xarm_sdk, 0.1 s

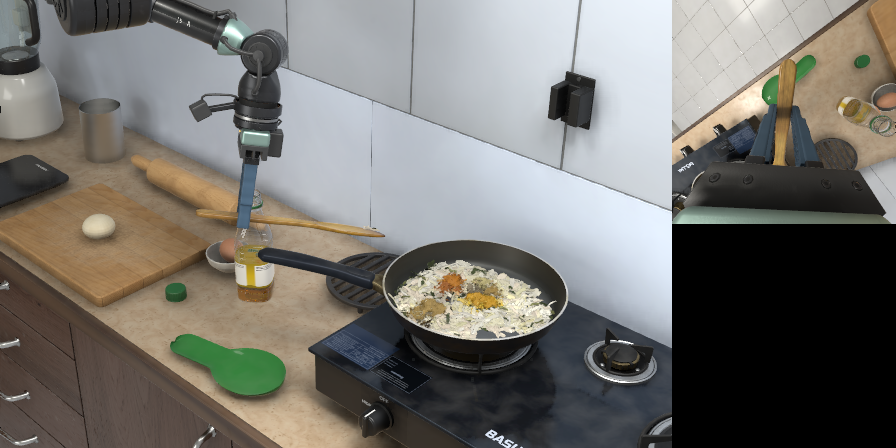R 188 188 253, -16 -19 -97, -12 98 -17, 20. Camera 316 -1147 994, 1 87 -49, 100 -1 0
arm.set_servo_cartesian([188.3, 188.5, 252.9, -170.1, -10.1, -174.6])
arm.set_gripper_position(208)

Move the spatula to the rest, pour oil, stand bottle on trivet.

arm.set_servo_cartesian([154.8, 219.9, 215.9, -171.7, -8.3, -181.6])
arm.set_gripper_position(0)
